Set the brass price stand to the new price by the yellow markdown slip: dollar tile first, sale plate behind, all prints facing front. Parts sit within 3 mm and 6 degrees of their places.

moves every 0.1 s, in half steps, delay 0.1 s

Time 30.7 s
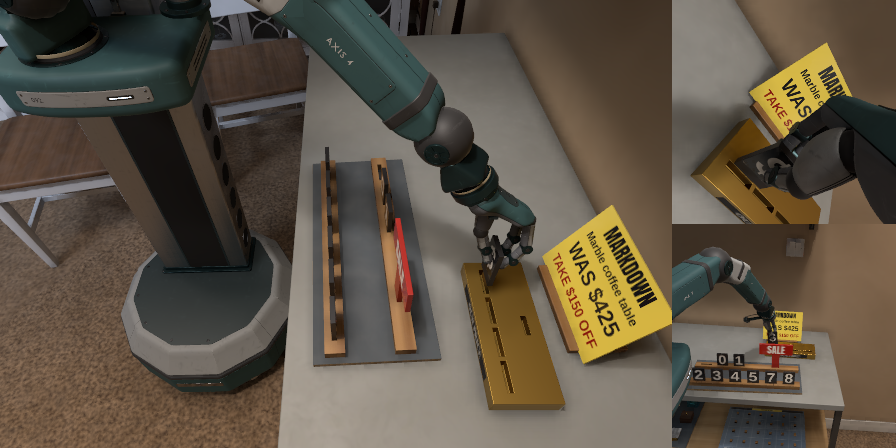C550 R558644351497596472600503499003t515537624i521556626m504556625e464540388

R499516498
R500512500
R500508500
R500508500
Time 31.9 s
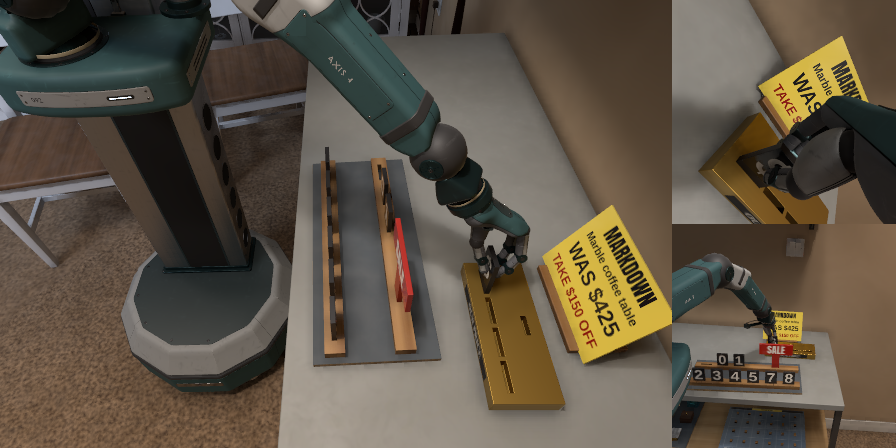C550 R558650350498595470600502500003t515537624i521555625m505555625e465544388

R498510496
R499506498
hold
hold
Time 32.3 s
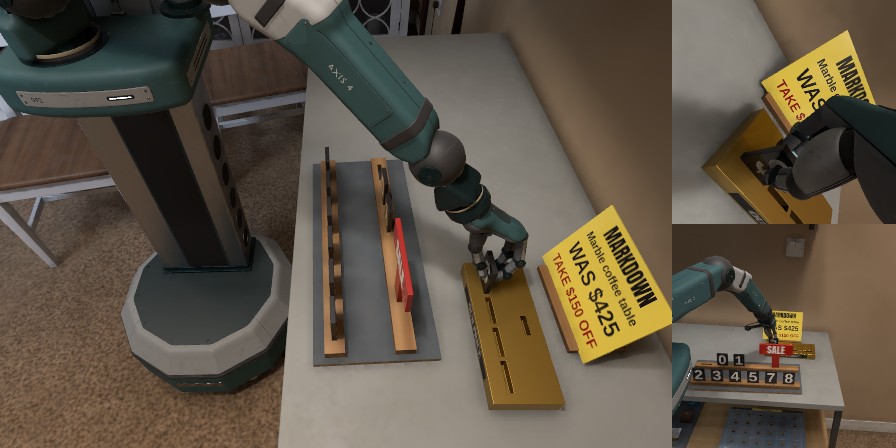C550 R558652349498595470600502500003t515537624i521555625m505555625e465546387

Rt501508498i500496499m500496498
Rt500503499i500499499m500499499
Rt500499500i500501500m500501500
Rt500497500i500503500m500503500
Rt500495500i500505500m500505500
Rt500490500i500510500m500510500
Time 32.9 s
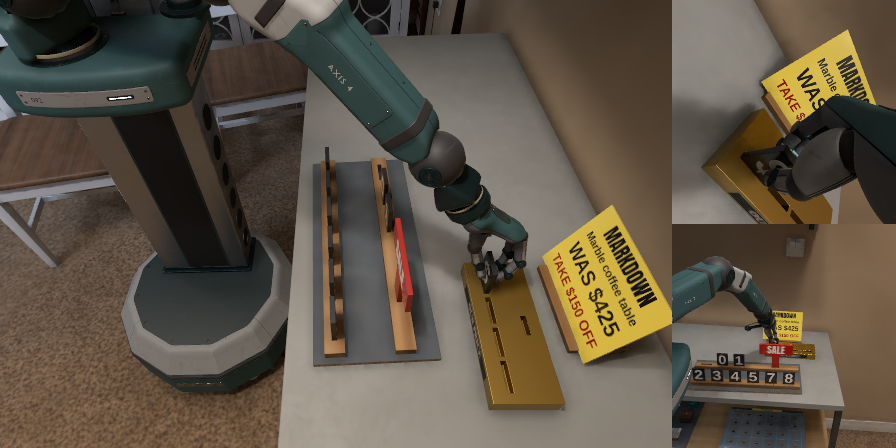C550 R558652349498595470600502500009t515534624i521558625m505558625e465546387

Rt500493500i500508500m500508500
hold
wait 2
R500498500
R500486500
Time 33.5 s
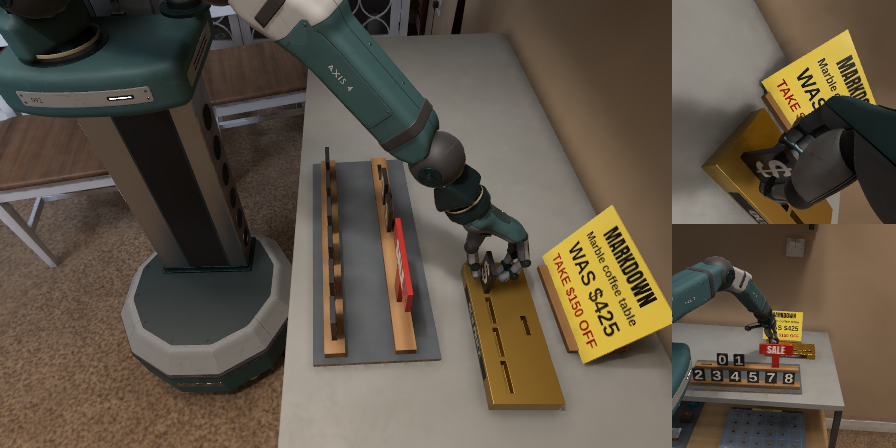C550 R558652349498595470600502500024t515527624i521566625m505566625e465546387

R500470500
R498454501
R493446503
R473442518502502499500
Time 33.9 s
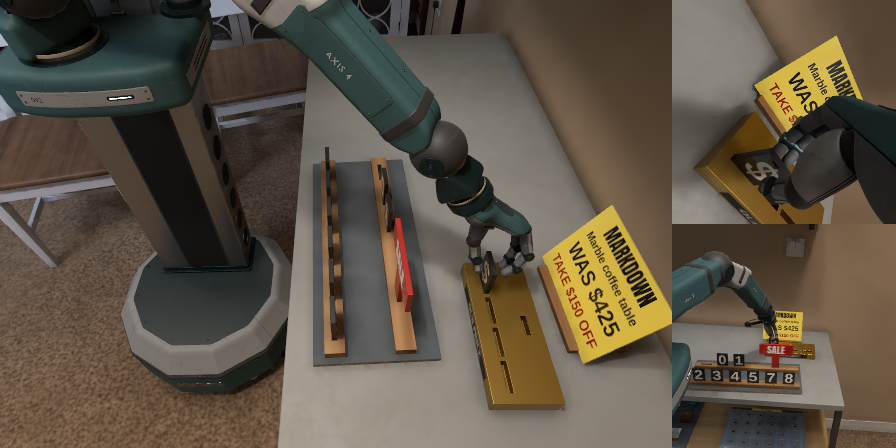C550 R558645349498595470600502500024t515527624i521566625m505566625e464539388

R448446536
R427460552504500500500
R416480561
R410494564504500500500
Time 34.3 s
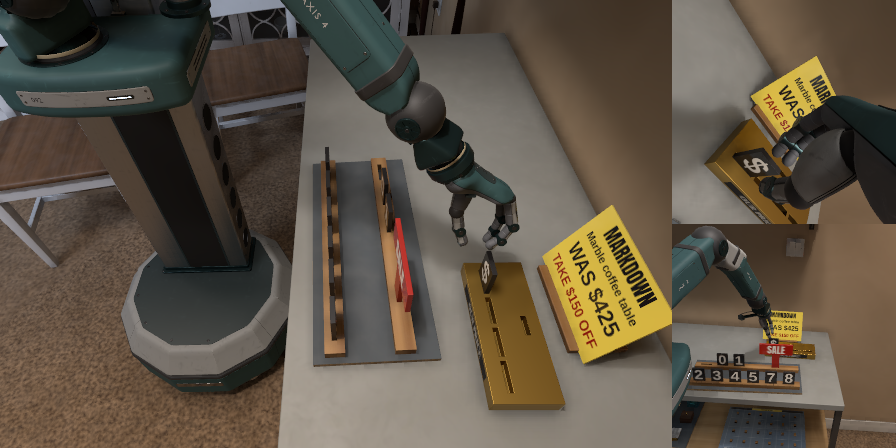C550 R548636356499596471600501500024t515527624i521566625m505566625e459524391

R406500565504500500500
R406500565505500502500
R408500565505500502500
R410502564504500500500
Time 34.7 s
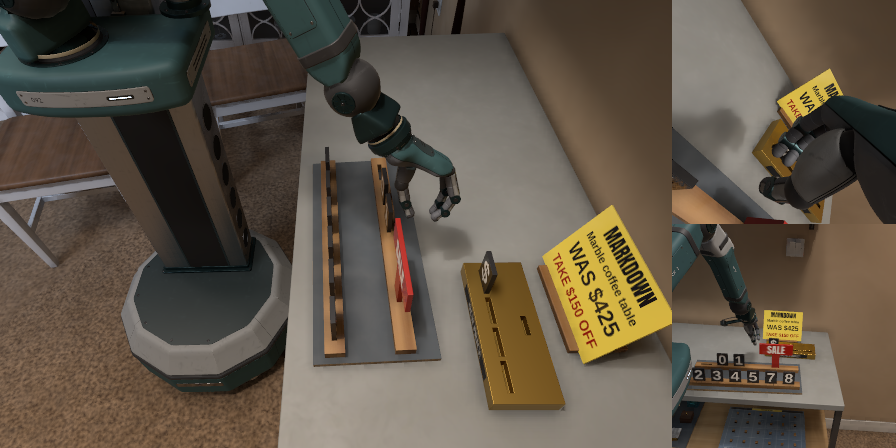C550 R529635370500597474600500500024t515527624i521566625m505566625e453510396

R408502565504498500500
R409502566504498500500
R411502566505498502500
R412506563505496502500
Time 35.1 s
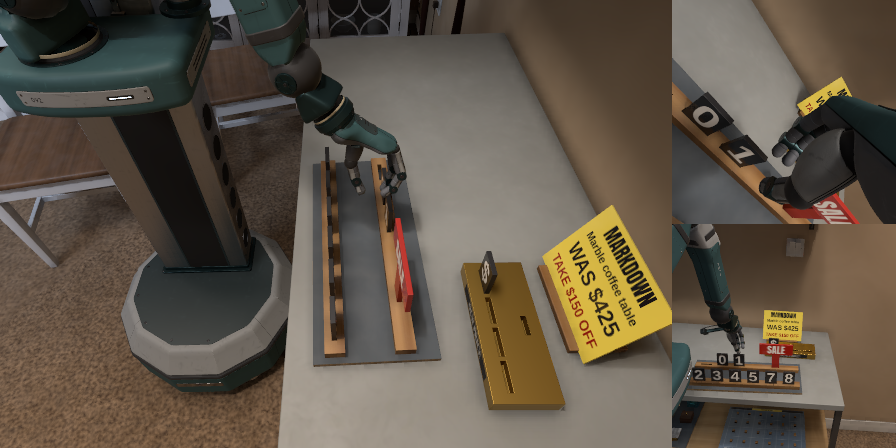C550 R507635385501597477600499501024t515527624i521566625m505566625e446500403

R419512560504496500500
R441518544
R466518526503498501500
R484512514
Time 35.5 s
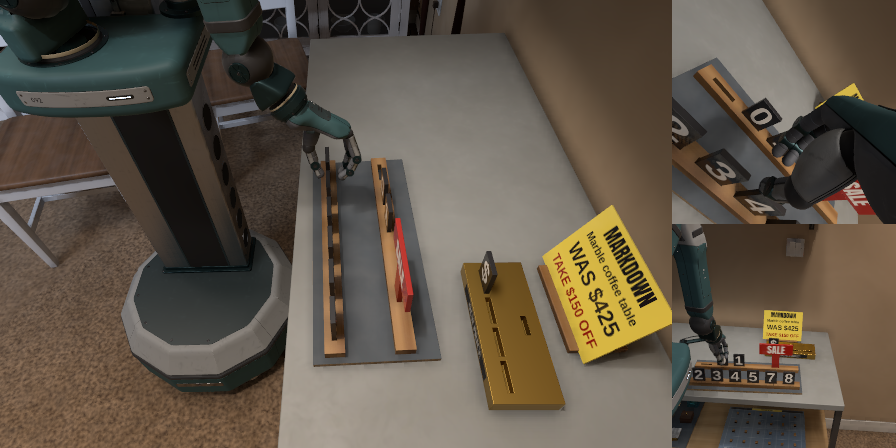C550 R493637395501598479600499503024t515527624i521566625m505566625e445498405

hold
hold
hold
B499500500
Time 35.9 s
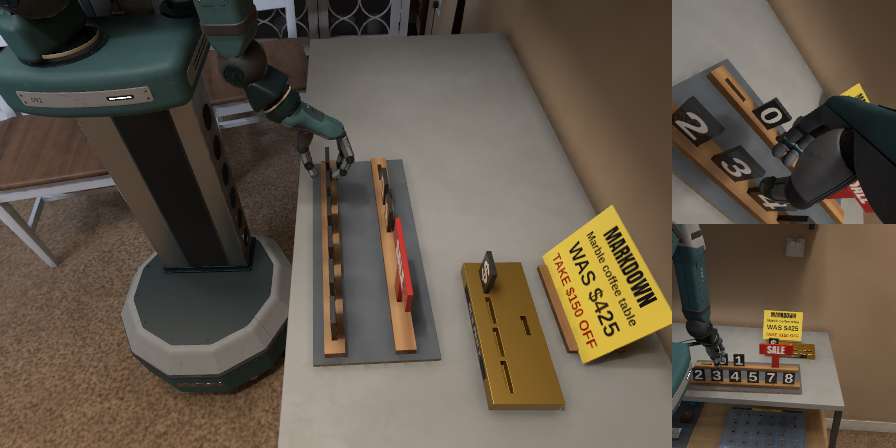C550 R491638397501598480600500504024t515527624i521566625m505566625e446499406

R500500500 B490500500
B475500500
B462500500
B458500500
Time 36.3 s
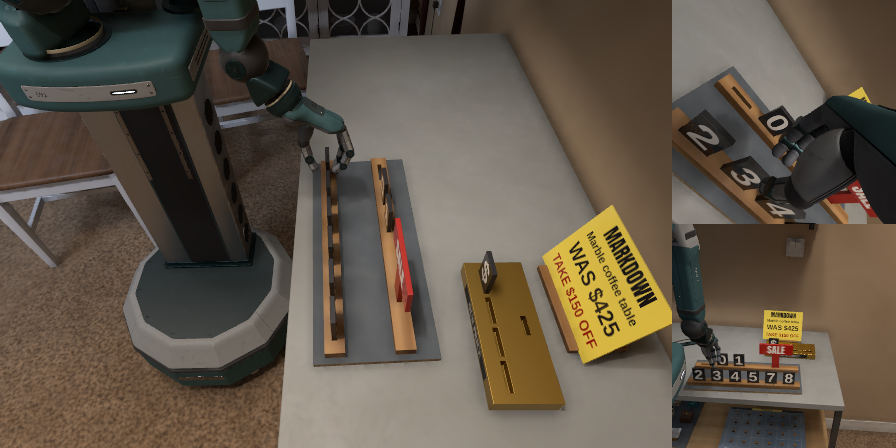C550 R491638404501598481600500504024t515527624i521566625m505566625e446499411

B464500500
B478500500
hold
hold
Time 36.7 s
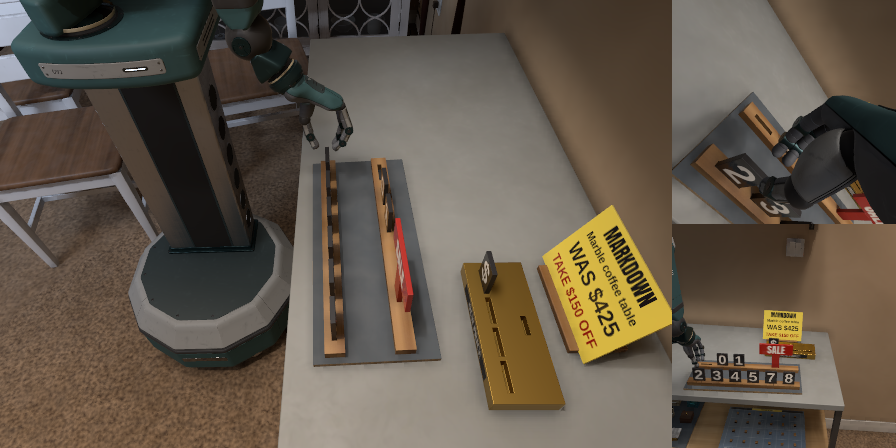C550 R491638417501598480600500504024t515527624i521566625m505566625e446499425

hold
hold
hold
hold
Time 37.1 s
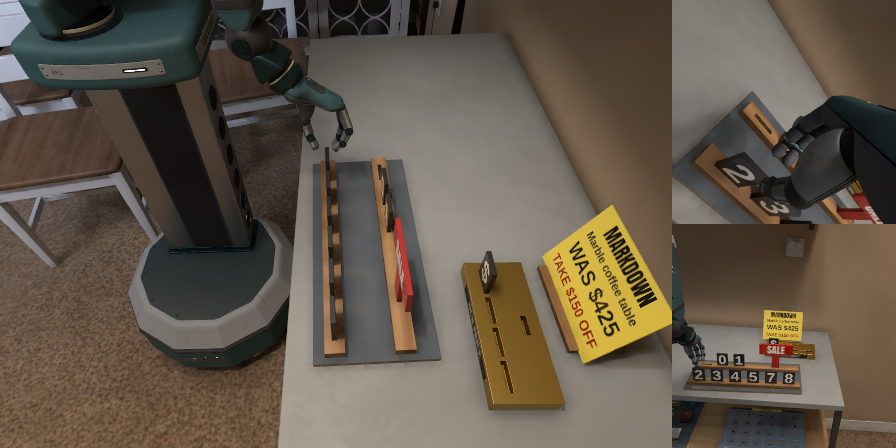C550 R491638417501598480600500504024t515527624i521566625m505566625e446499425

hold
hold
R501514502t500501500
R502530504t500505499i500498500m500499500
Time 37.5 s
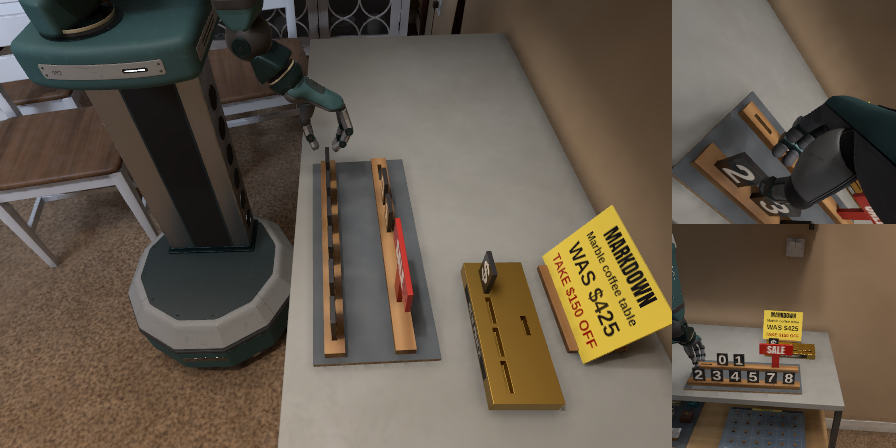C550 R491639417501598480600500504024t515527624i521566625m505566625e446499425

R502544504t500503500m500498500
R501552502t500504500m500499500
R498548501500500500500t500503500i500496500m500496500
R500536500t500504500i500496500m500495500
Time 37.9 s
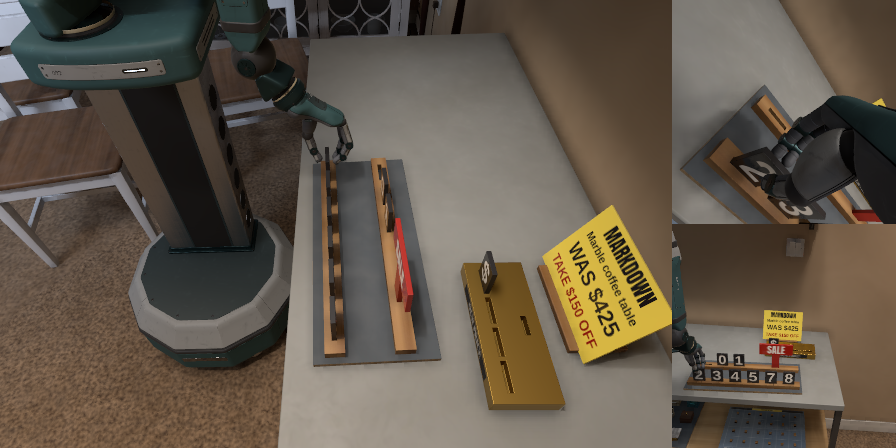C550 R491649417501598481600500504019t515531624i521564625m505565625e453507424

R500520500t500504500i500496500
Ri500496500m500495500
Rt500504500i500496500m499495500
Rt500504500i500495500m499495500
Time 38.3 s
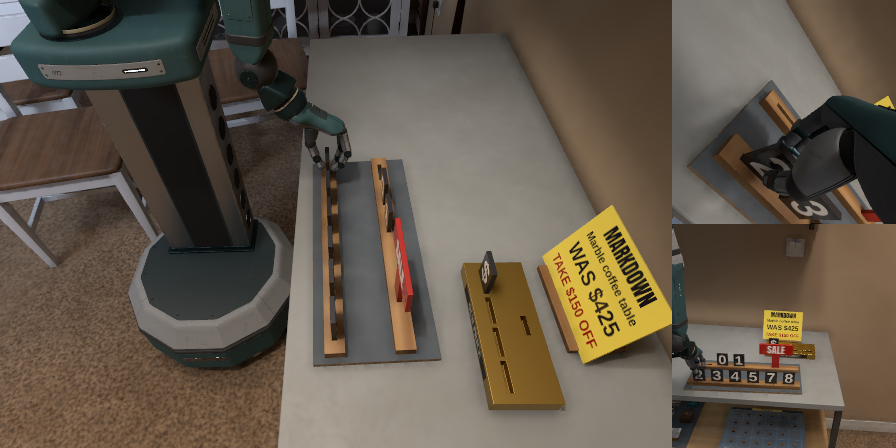C550 R491652417501598480600500504009t515535624i521559625m505559625e456512423

Rt500504500i500495500m500495500
Rt500499500i500495500m500499500
Rt500504499i500498499m500499499
R498498501t501508497i500497498m500498498
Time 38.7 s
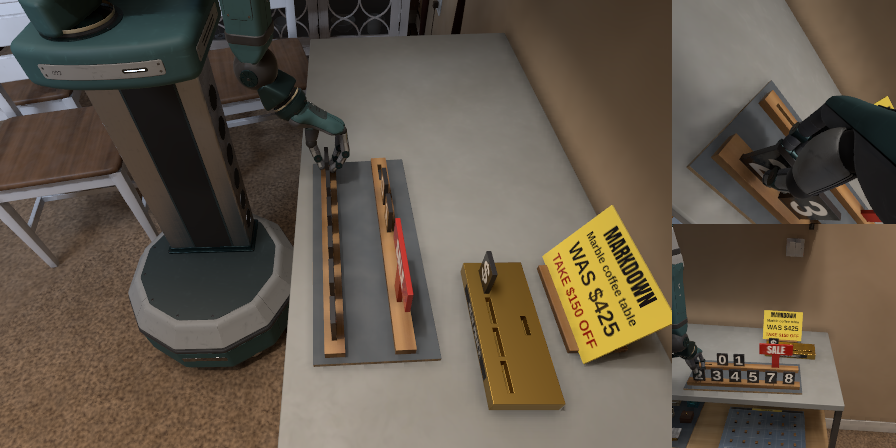C550 R491652417501598480600500504006t515535625i521555626m504556626e456512424

R498486501t501513495i500496497m500497498
R500470500t501511496
R500454500i499494498m501496499
R504442498
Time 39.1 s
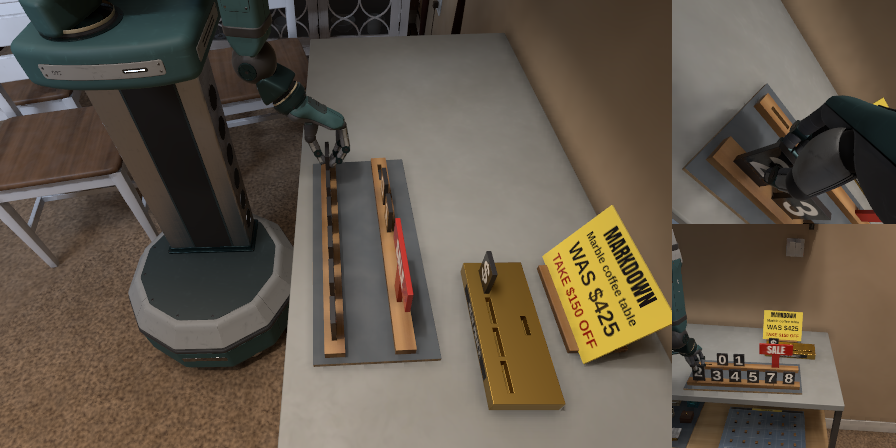C550 R491648417501598481600500504004t516538624i522556625m504556625e454509424

R517426490500502500500i499493498
R535416480
R557426466498502501500
R576446455498504501500
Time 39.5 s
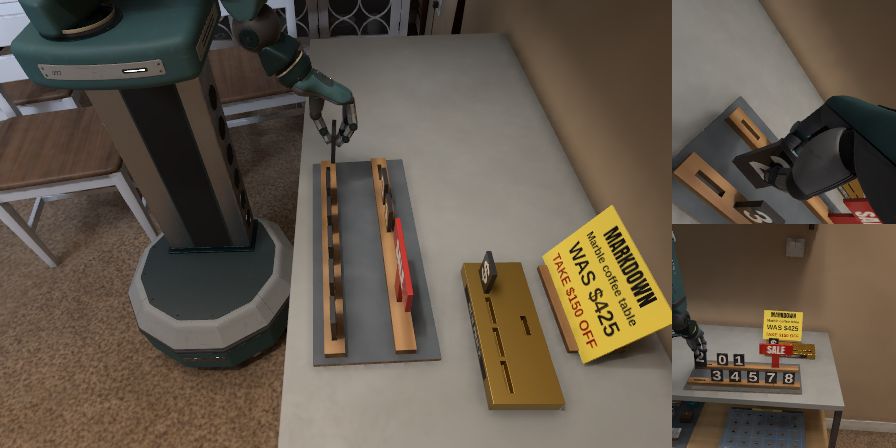C550 R498630413501598480600500503003t516538624i521556625m505556626e441495426

R589470450498504501500
R595484447498504501500
R594490445
R594492445497502499500
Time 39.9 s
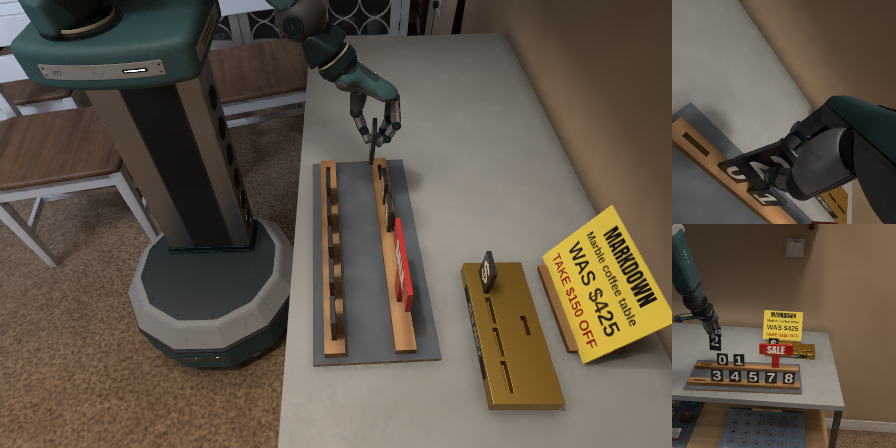C550 R516626404499598479600501500003t516538624i521556625m505556626e443497423

R594494445497502499500
R593496448497502499500
R593496448
R593496448497500499500
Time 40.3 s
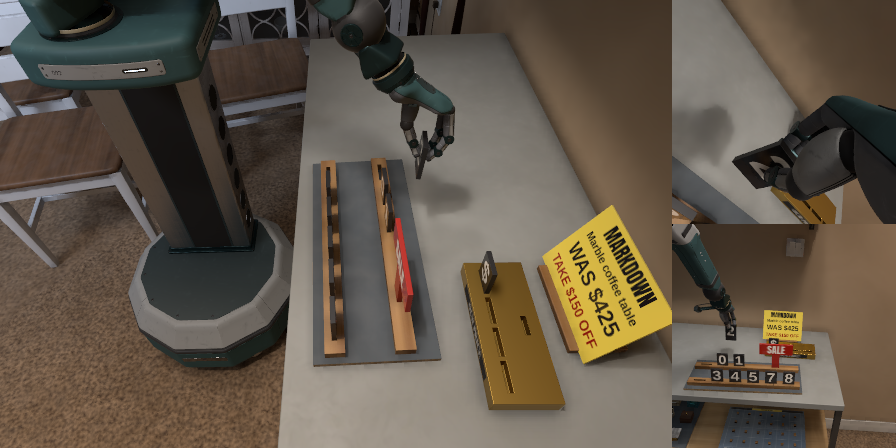C550 R538625391498597478600502499003t516538624i521556625m505556626e452508418

R593500448497500497500
R584506452497500497500
R557514466
R533516481
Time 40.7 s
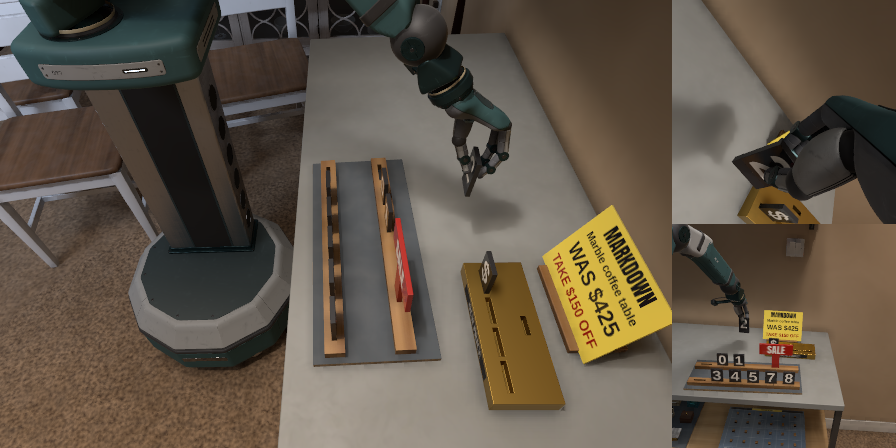C550 R555626382498597476600502499003t516538624i521556625m505556626e458519414

R514510492499500498500
Rt500509498m500495498
hold
hold
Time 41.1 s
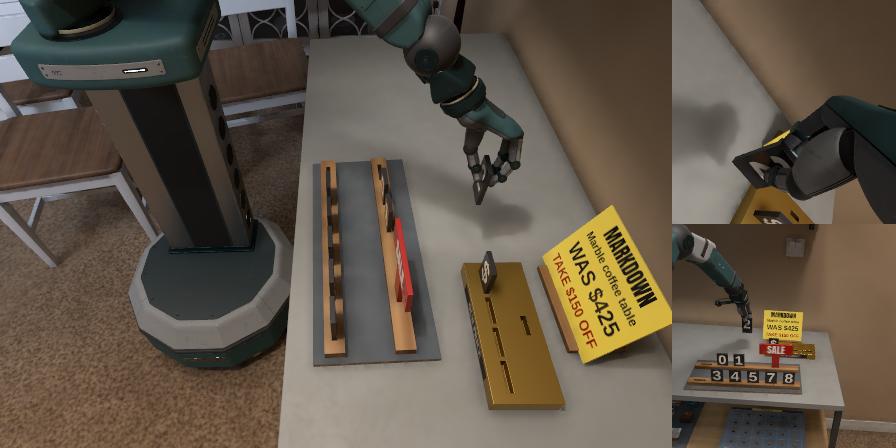C550 R557627380498597476600501498003t516537624i521556625m505556626e461525413

B501500500
B508500500
B521500500
B535500499
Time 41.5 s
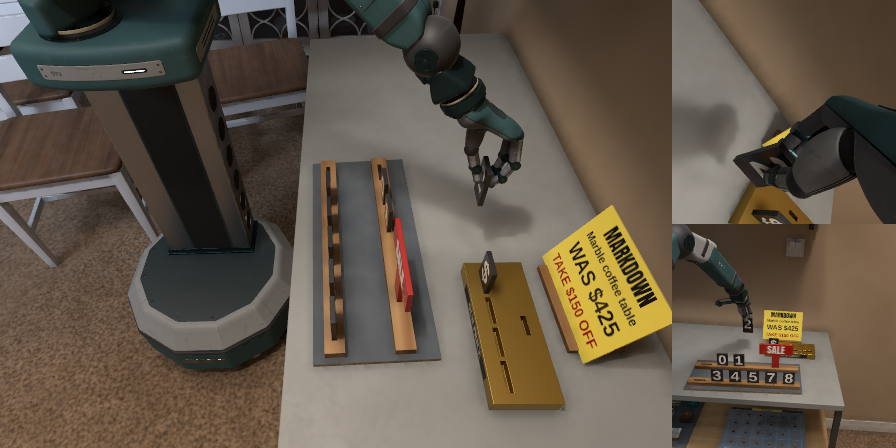C550 R557627378499597475600501498003t516537625i521556625m505555626e461524412

B546500499
B554500499
B560500499
R500500500 B562500499
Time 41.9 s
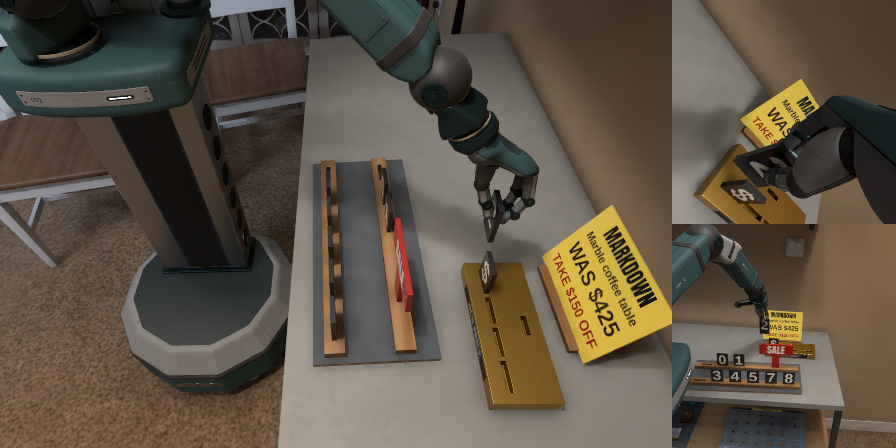C550 R557627357499597475600501498003t516537625i521556625m505555626e461524393

B560500499
B555500499
B547500499
B535500499
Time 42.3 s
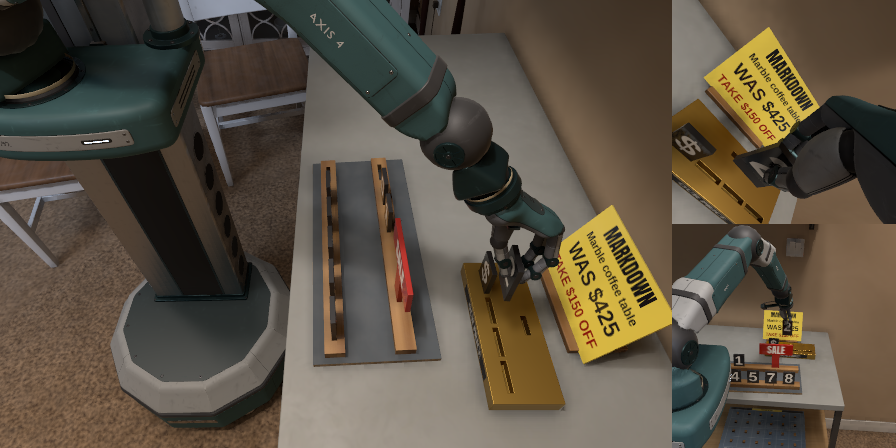C550 R557628331499597476600501498003t516537625i521556625m505555626e461524367

B522500499
hold
hold
R500500504 B500500500
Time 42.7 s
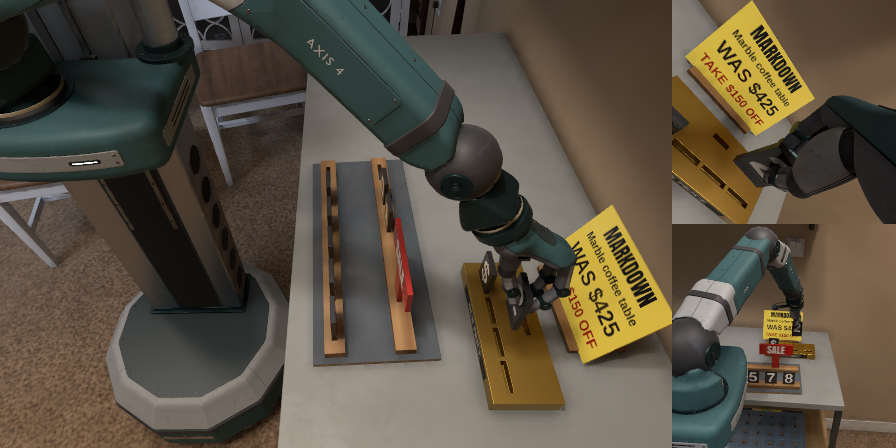C550 R557628323499597476600501498003t516537625i521556625m505555626e461524357

R500506509500498500500
R500516515
R500530535500494500500
R501544548500492500500
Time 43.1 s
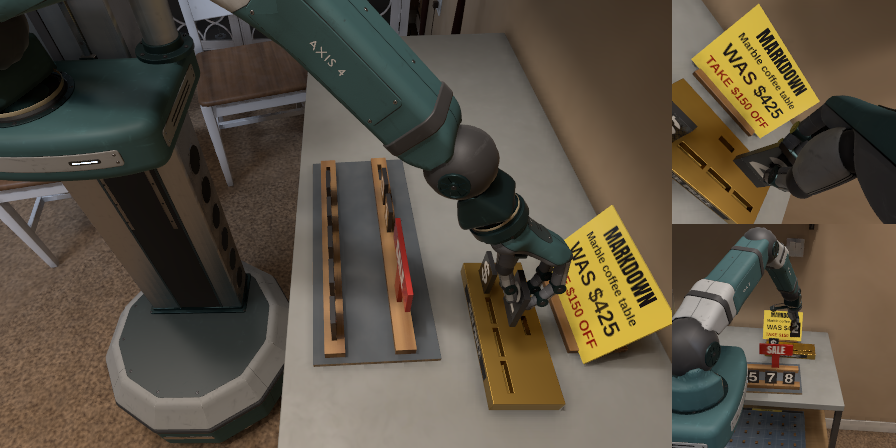C550 R557630326499597476600501499003t516537625i521556625m505555626e461525357

R502558545500492500500
R503562536
R500550524500496500500
R499532512
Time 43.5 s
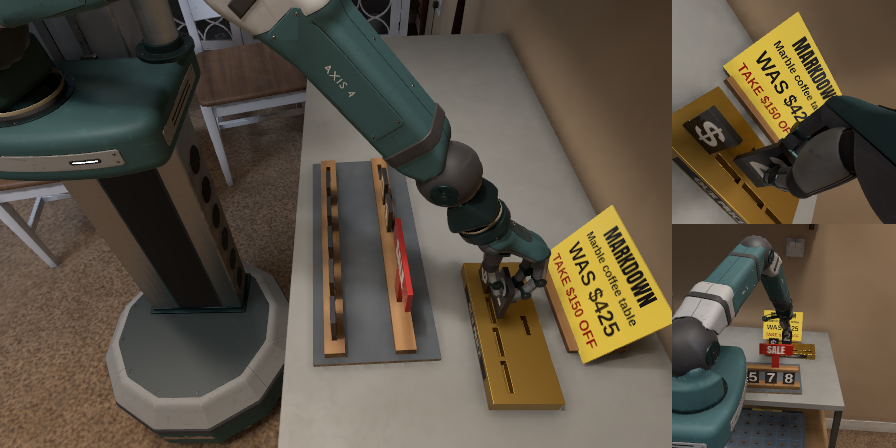C550 R558642334500597476600501504003t516537625i521556625m505555626e464531360

hold
R501504502
hold
hold
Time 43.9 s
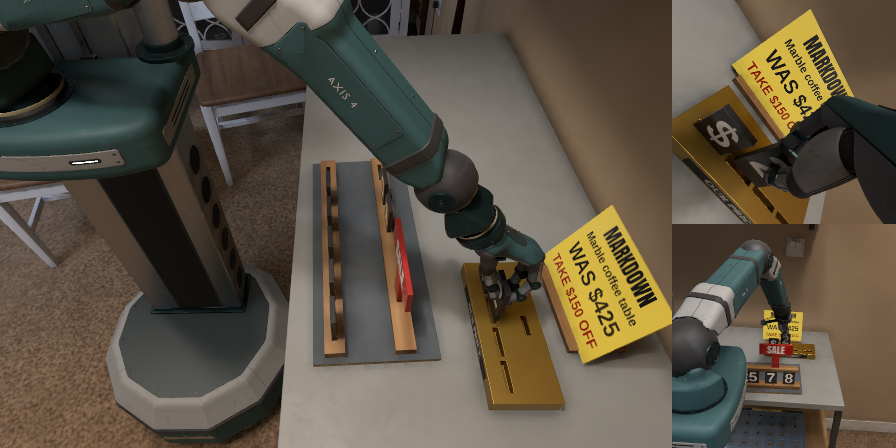C550 R558645335500597476600501505003t516537625i521556625m505555626e465534361

R499504503
R500510504
R500510504
R501508502
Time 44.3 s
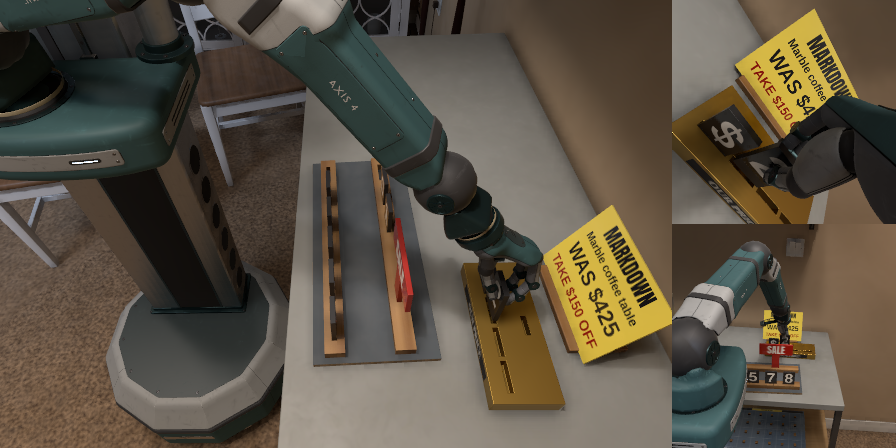C550 R558646336500597476600501505003t516537625i521556625m505555626e466534361

R500510500
R499512498
hold
R498502501
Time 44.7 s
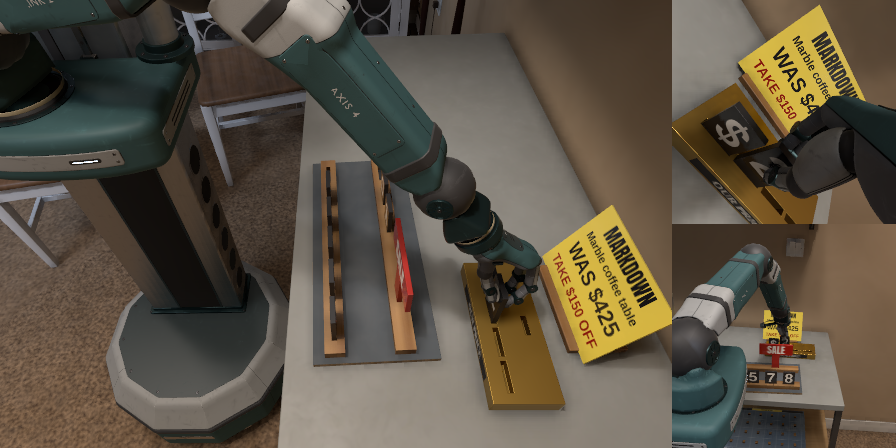C550 R558649336500597476600501505003t516537625i521556625m505555626e466536361

R498500501499500498500
hold
hold
R499504498t501510497i500494498
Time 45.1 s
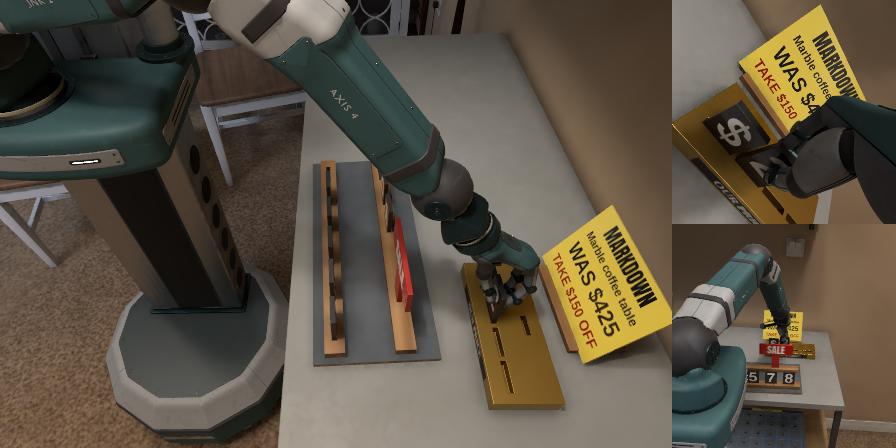C550 R558649336501597475600500505003t516537625i521556625m505555626e466536361

R501510497501502502500
R501514497
R499512498
hold
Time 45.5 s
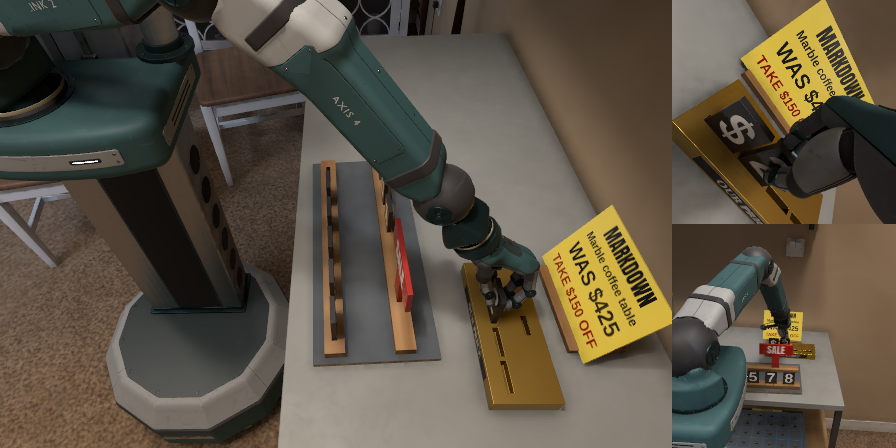C550 R558651335500597476600501504003t516537625i521556625m505555626e467538360

R500502500
hold
hold
R498500501t500507497i500496498m500497498
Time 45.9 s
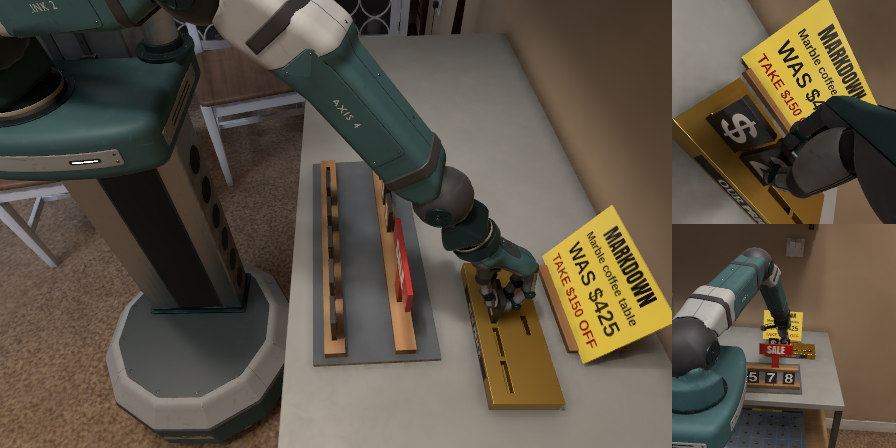C550 R558652335500597476600501504003t516537625i521556625m505555626e467539360

Rt500503499i500499499m500499499
Rt500499500i500501500m500501500
Rt500497500i500503500m500503500
R500500500t500495500i500505500m500505500
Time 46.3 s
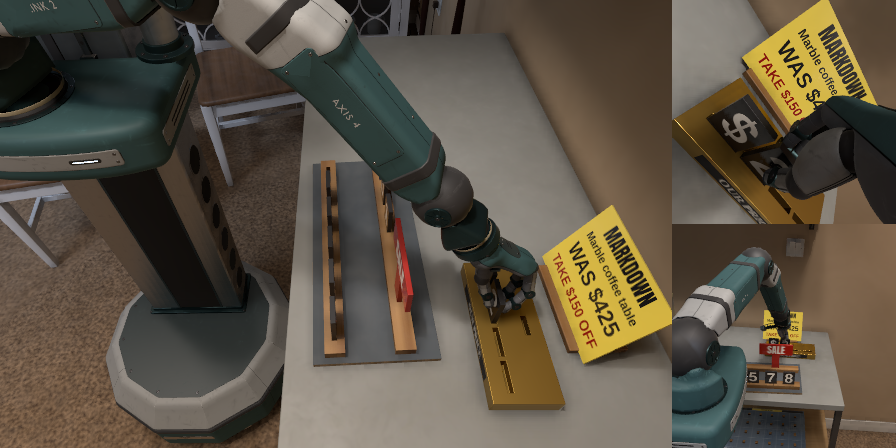C550 R558652335500597476600501504006t516536625i522557625m504557626e467539360

Rt500490500i500510500m500511500
Rt500492500i500508500m500509500
Rt499495500i500505500m500505500
hold
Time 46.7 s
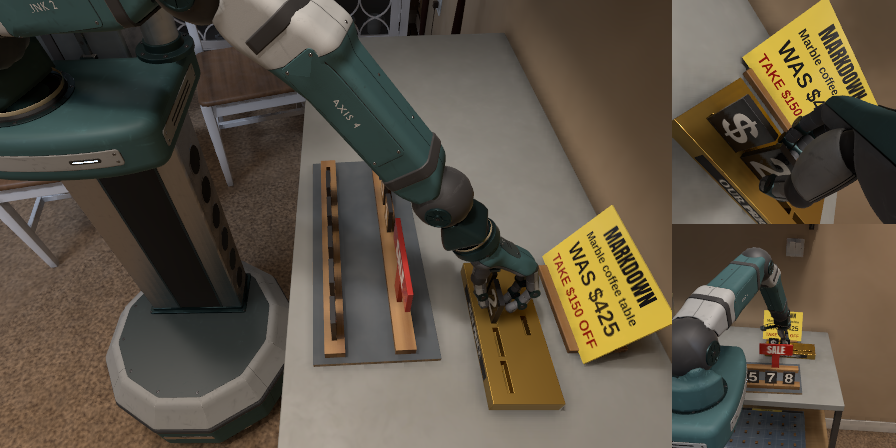C550 R558652335500597476600501504024t516527624i522566625m504566626e467539360

hold
R500496500
R500484500
R500470500
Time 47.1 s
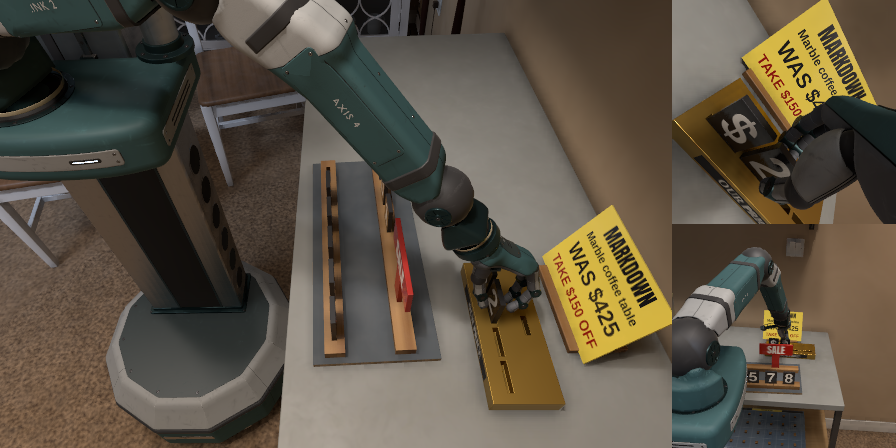C550 R558651335500597476600501504025t515527624i522567625m504566625e467539360

R498456501
R496444500
R486426498
R471412493497498499500
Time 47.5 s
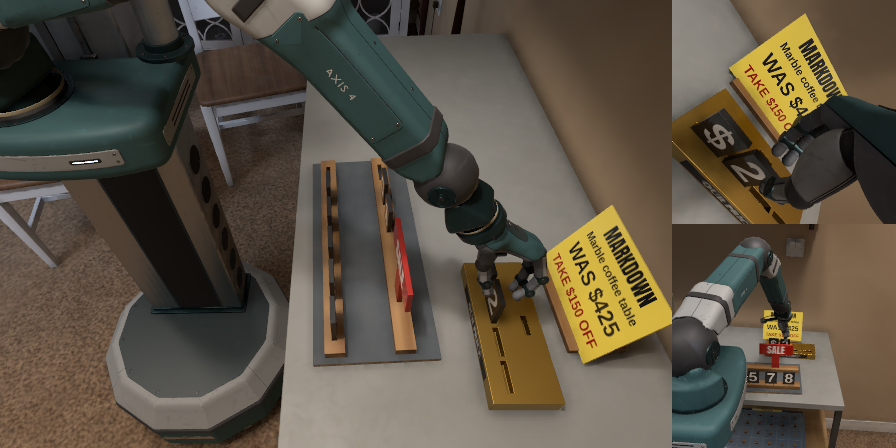C550 R557641335500597476600501504025t515527624i522567625m504566625e465532361

R445416485493498499500
R420434478491498500500
R405458474491498500500
R395476470488498499500
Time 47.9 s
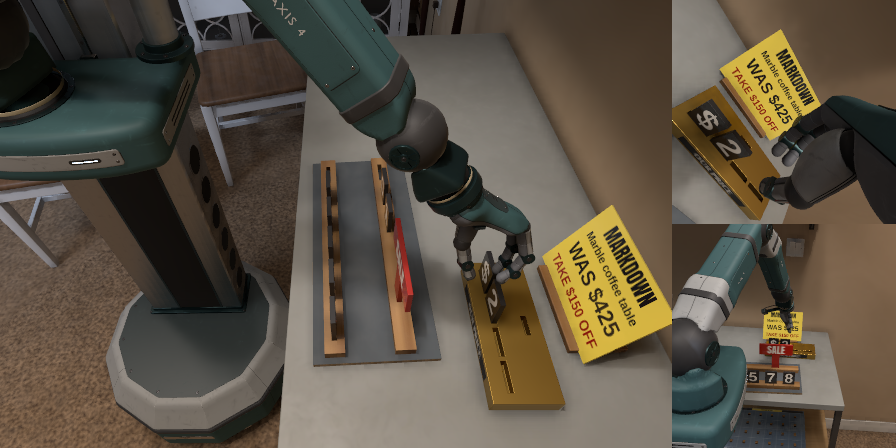C550 R542624331502595470600499506025t515527624i522567625m504566625e453510361

R390486470487498499500
R390492468487498501500
R388496469487500501500
R390498468487502501500
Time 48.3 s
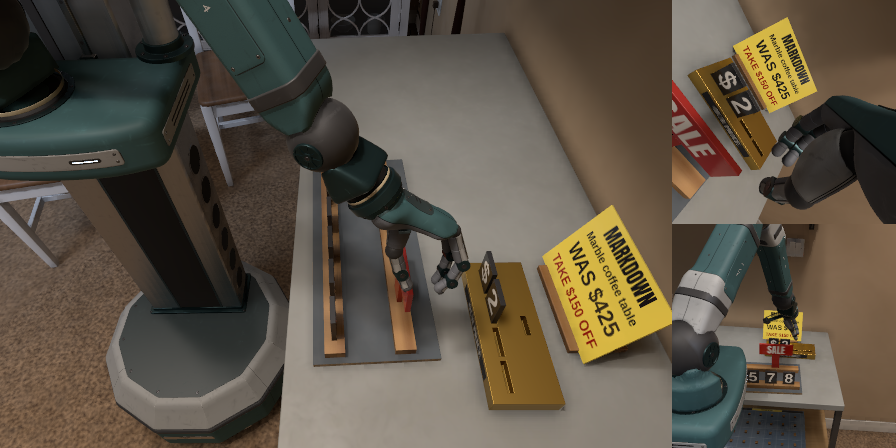C550 R522621326504593462600499507025t515527624i522567625m504566625e445501360

R391510467487502501500
R397530469487504501500
R416556474489504500500
R441576480492502501500
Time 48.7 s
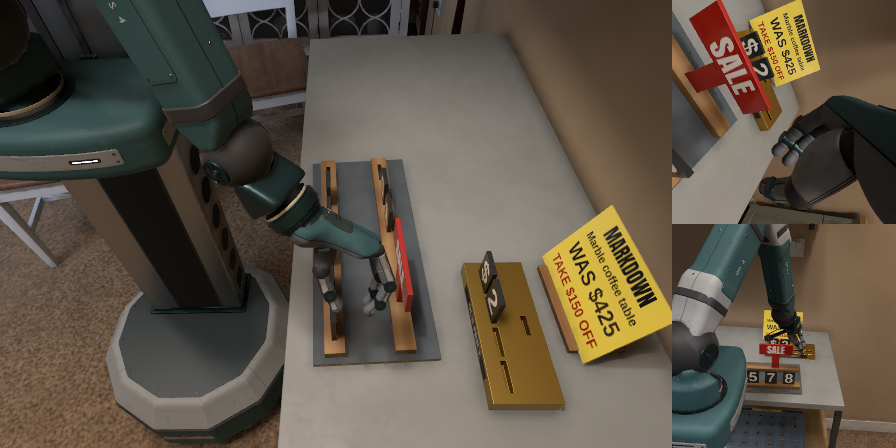C550 R499625320503589454600499505025t515527624i522567625m504566625e437496356

R466570487
R486548493
R495524498
R497508499500500500500
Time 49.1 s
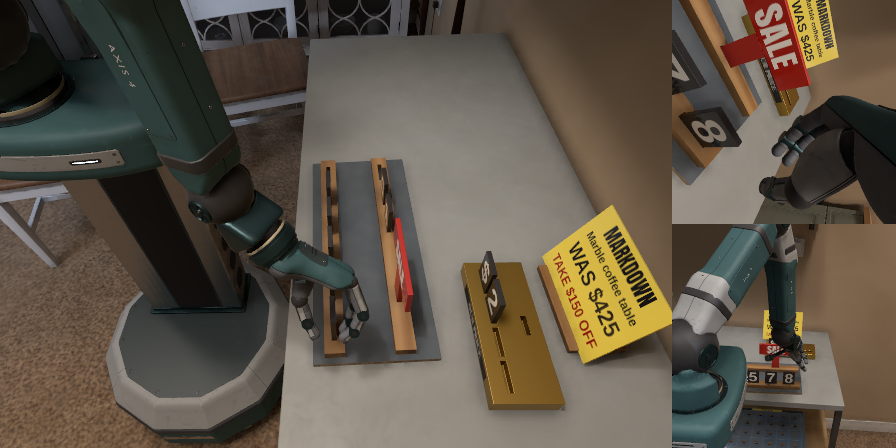C550 R493638317502587452600500504025t515527624i522567625m504566625e443504350

hold
hold
B499500500
B491500500
B476500500
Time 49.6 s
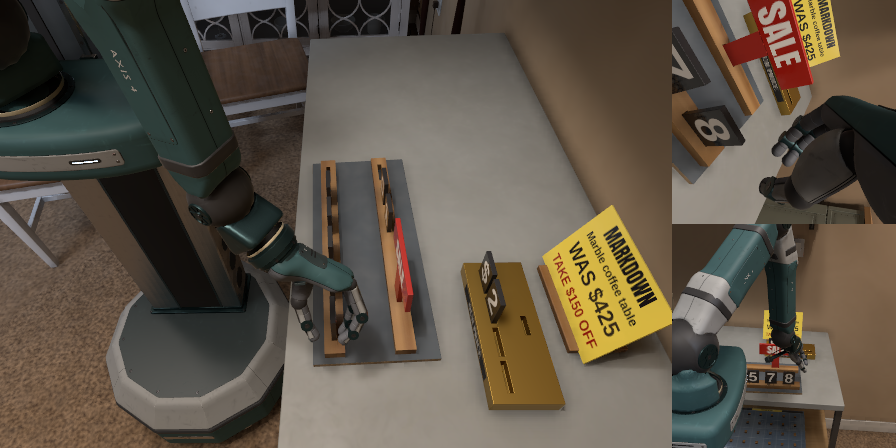C550 R493638317502587452600500504025t515527624i522567625m504566625e444505350

B461500499
B451500499
B448500499
B453500499
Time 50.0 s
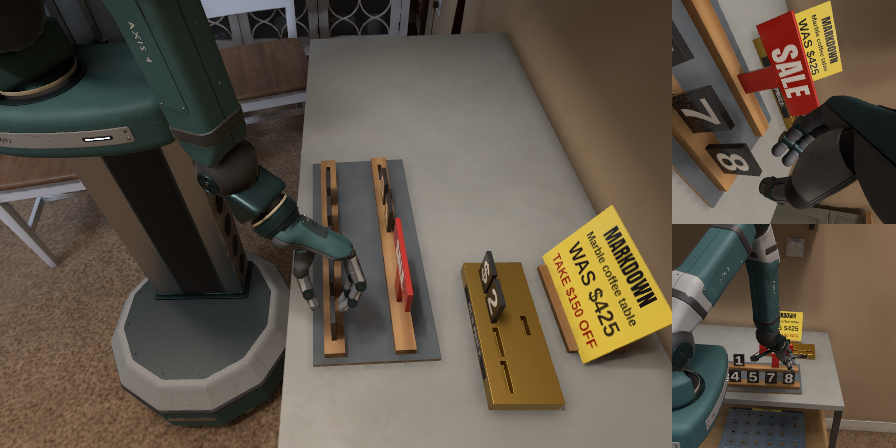C550 R493638332502587451600500504025t515527624i522567625m504566625e444505364

B464500499
B479500500
hold
hold
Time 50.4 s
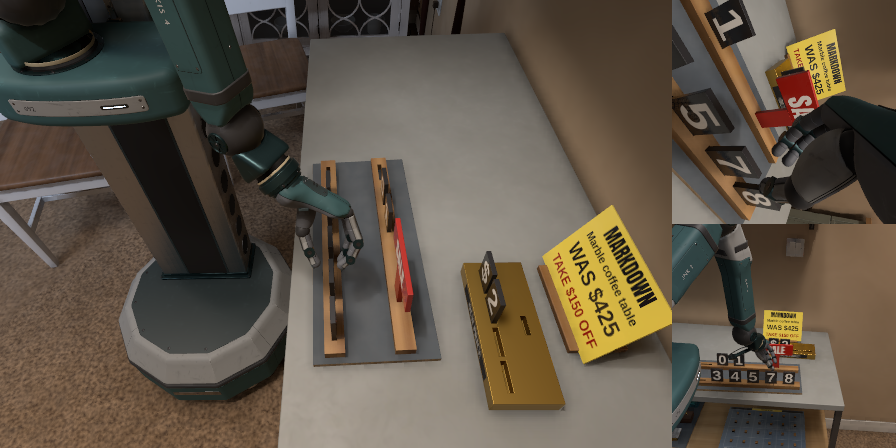C550 R493638348502587451600500504025t515527624i522567625m504566625e444505380

hold
hold
hold
hold
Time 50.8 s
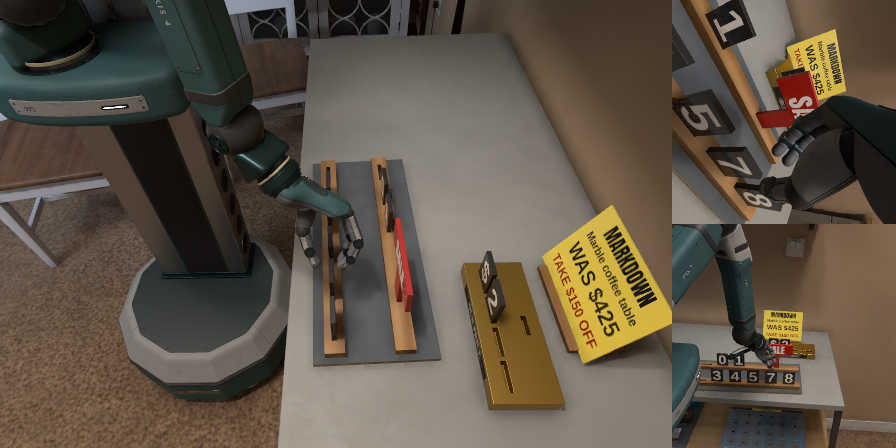C550 R493638348502587451600500504025t515527624i522567625m504566625e444505380

hold
R502514499t500503499i499500500m500499499
R501530497t501507498i499497499m500498499
R501546497t500502500i499500500m500499500
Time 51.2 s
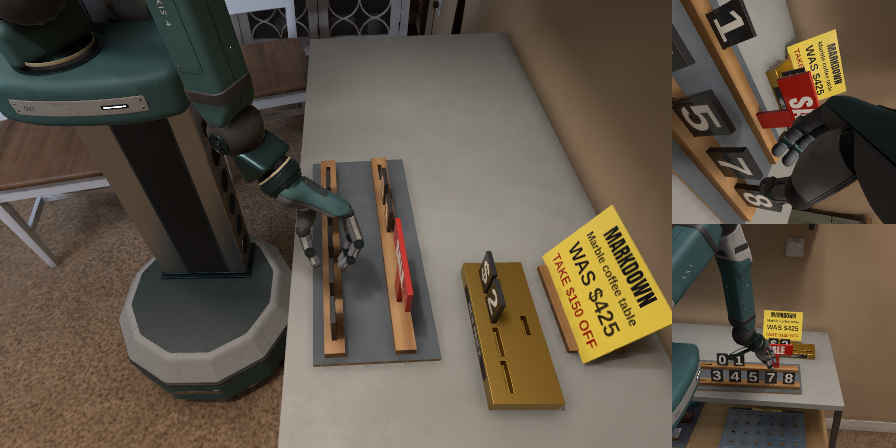C550 R493639348502587451600500504024t515527624i522567625m504566625e444506380

R500554500t500504500i500498500m500499500
R500548500t500501501i500498501m500496501
R500536500t500502500
R500518500t500503500i500496500m500495500
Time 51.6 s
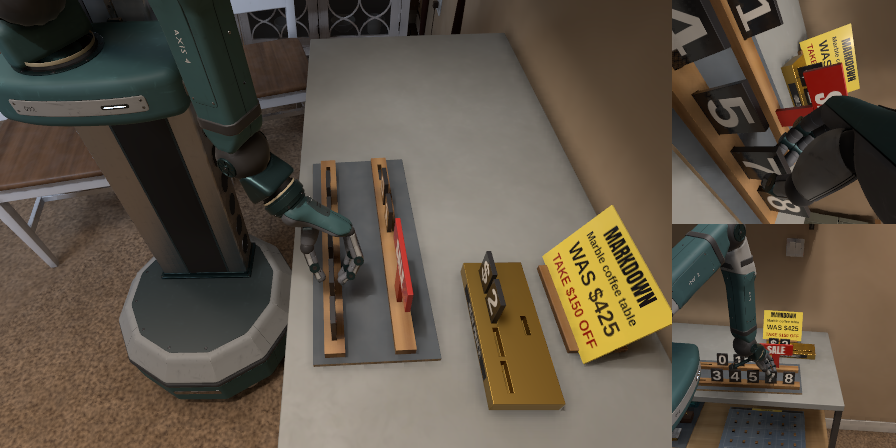C550 R493650347502587452600500504018t515532624i521565625m504564625e450515376

Ri500495500m500494500
Ri500495500m500494500
Rt500503501i500495500m500495500
R500500500i500495500m500494500
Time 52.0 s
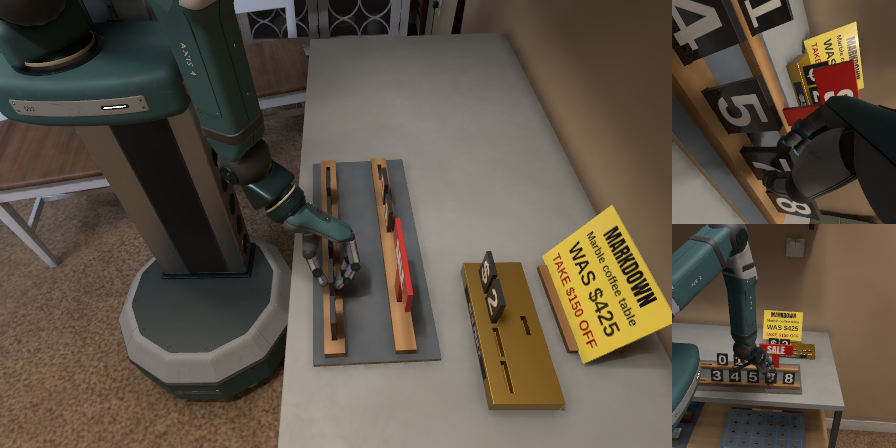C550 R493652347502587451600500504009t515534624i521560625m504557626e451517376

Rt500501500i500495500m500499499
Rt500499499i500495500
Rt500503499m500498499
R500494500t500508498i500497498m500496499
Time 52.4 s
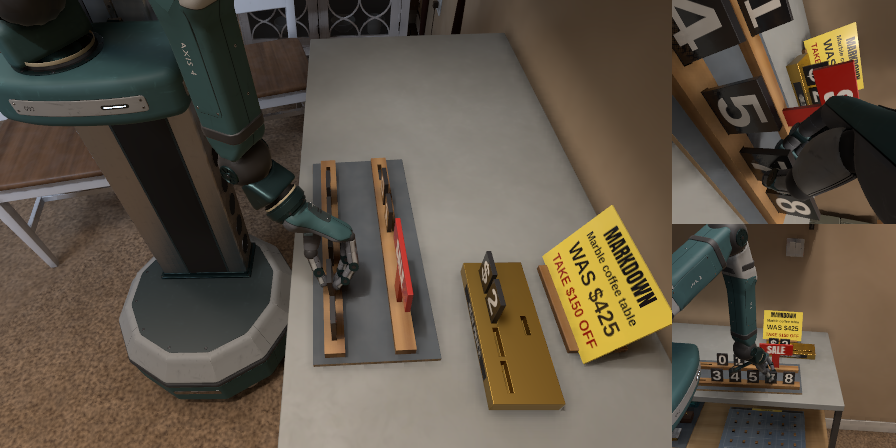C550 R493652347502587451600500504006t515534625i521555626m504555626e451517376

R498480501t501512497i500495497m500495499
R498464501t501514496i500494497m500495498
R498450501
R502432499
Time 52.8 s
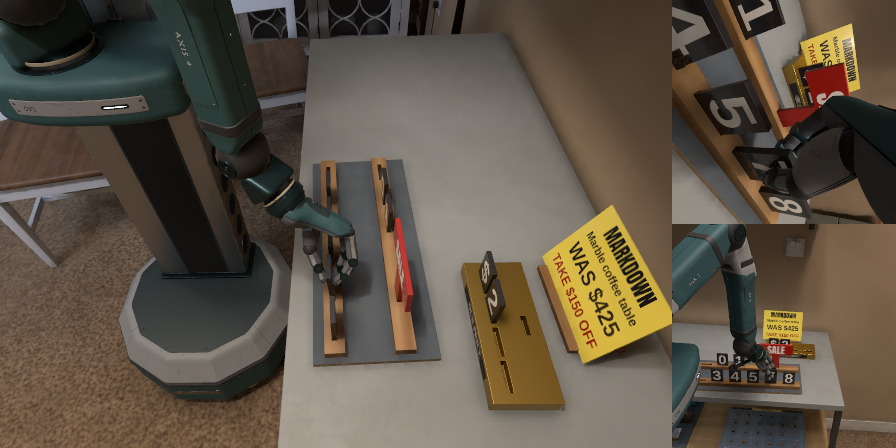C550 R493648347502587451600500504004t516536624i521555625m504554626e449514377

R501412497t501511496i499493497
R507398495m500494497
R520396491
R540406482
